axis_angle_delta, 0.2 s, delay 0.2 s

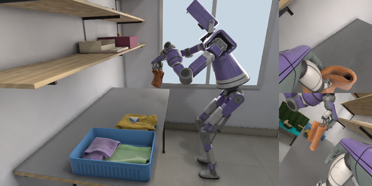R 502 -129 211, 9 40 -91, 20 89 41, 27, tips 15 18 124, 15 77 126, 7 43 75, -10 40 66. L 498 132 261, -1 -1 -100, -100 -6 1, 0, tips 15 -35 124, 17 -56 124, 6 -45 63, -11 -43 56. Base. Camera 315 1580 569, 21 -92 -32, -98 -21 -3

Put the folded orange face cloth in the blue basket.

right position: 0.0 0.0 0.0; gripper: 2.7; thumb: 0.0 0.0 0.0; index: 0.0 0.0 0.0; middle: 0.0 0.0 0.0; ring: 0.0 0.0 0.0
left thumb: 0.2 -1.7 -0.6; index: 0.3 1.5 -0.6; middle: 0.0 0.0 0.0; ring: 0.0 0.1 0.0
base: -0.1 1.1 0.0
